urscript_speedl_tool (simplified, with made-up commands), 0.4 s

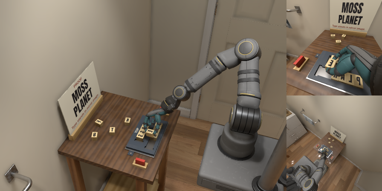R 37 952 857, -18 75 -63, -89 15 43, 17, tips 13 18 104, 13 57 105, 6 38 53. Base. Camera 1021, 0 66 75, 100 -1 0

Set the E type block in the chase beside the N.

speedl(in_tool([-0.017, -0.009, 0.035, 0.07, -0.01, -0.07]), a=5)
rq_move(250)
set_thumb([0.000, 0.000, 0.000])
set_index([0.000, 0.000, 0.000])
set_middle([0.000, 0.000, 0.000])
set_base([0.000, 0.000, 0.000])
